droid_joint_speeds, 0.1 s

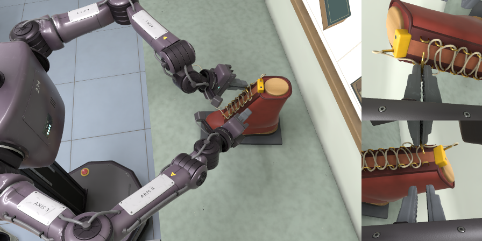R joints 99 33 -118 84 5 2 33, 706 15 252, 61 73 -30, 49 -4 87, 12. L joints 93 25 -89 84 -69 -53 65, 710 121 258, 82 22 -52, -50 -17 -85, 3. Torso joints 712. Base. Camera 565 -500 1103, -5 51 -86, 100 -3 -8

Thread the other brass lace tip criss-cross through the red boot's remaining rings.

[-0.01, -0.03, 0.01, -0.03, -0.01, 0.00, 0.01, 0.89, -0.01, -0.05, -0.04, -0.13, 0.14, 0.02, -0.12, 1.00, 0.000, 0.000, 0.000, 0.00]
